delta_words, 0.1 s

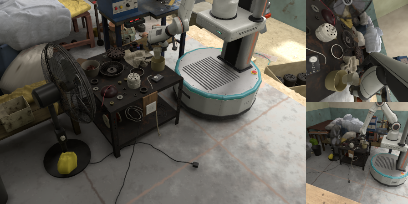R 41 897 1451, 8 86 50, -98 -1 18, 27, tips 21 33 177, 21 100 178, 9 62 95, -14 59 84, -31 58 76. Camera 1447, 1 68 73, 100 -1 0

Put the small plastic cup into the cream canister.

R down 2 tipaway 0 close 15t501506499i501494499m500499500r500500500l501500500
